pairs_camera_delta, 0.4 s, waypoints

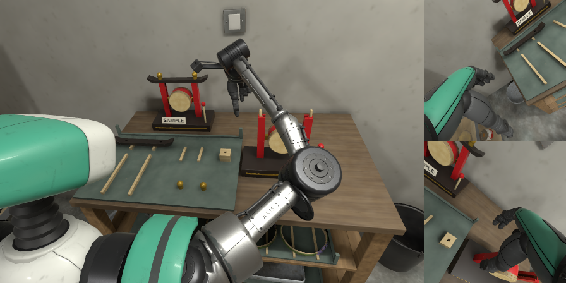R 83 -118 816, 16 79 59, 15 -61 78, 76, tips 15 1 125, 24 92 126, 6 92 126, -10 41 66, -22 40 59. L -519 22 710, 8 79 61, -15 61 -78, 96, tips 15 12 123, 21 -106 124, 4 -106 125, -12 -107 122, -28 -104 102. Base. Camera 1436, -9 -79 -61

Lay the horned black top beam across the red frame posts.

R: position x=-136 y=+12 z=+44 rotation rx=+0.6 ry=-2.6 rz=+3.5 grip=+1 thumb thumb_x=+0 thumb_y=+0 thumb_z=+0 index index_x=+0 index_y=+0 index_z=+0 middle middle_x=+0 middle_y=+0 middle_z=+0 ring ring_x=+0 ring_y=+0 ring_z=-1 little little_x=+0 little_y=+0 little_z=+0 | L: position x=+0 y=+0 z=+0 rotation rx=+0.0 ry=+0.0 rz=+0.0
